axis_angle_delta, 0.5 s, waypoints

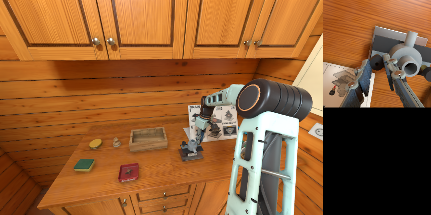R 559 -86 126, 0 0 -100, -65 76 0, 25. Base. Camera 11 140 662, 88 5 -48, 6 -100 0

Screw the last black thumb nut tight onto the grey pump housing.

position: 0.0 0.1 0.1; rotation: -0.51 -0.20 -0.84 0.3; gripper: 3.7
base: 0.0 0.0 0.0
